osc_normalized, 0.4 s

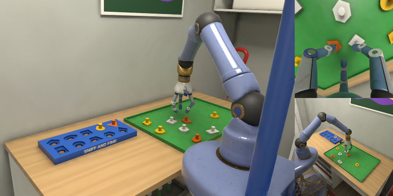R 513 -243 83, 0 -1 -100, 95 31 0, 46, tips 0 -31 147, 27 16 147, -27 15 147. Base. Camera -253 738 553, 68 -66 -32, -68 -73 5

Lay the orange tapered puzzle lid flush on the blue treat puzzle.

[-0.075, -0.183, -0.123, -0.006, -0.003, 0.150, 0.36, 0.000, 0.000, 0.000, 0.000, 0.000, 0.000, 0.000, 0.000, 0.000, 0.000, 0.000, 0.000]
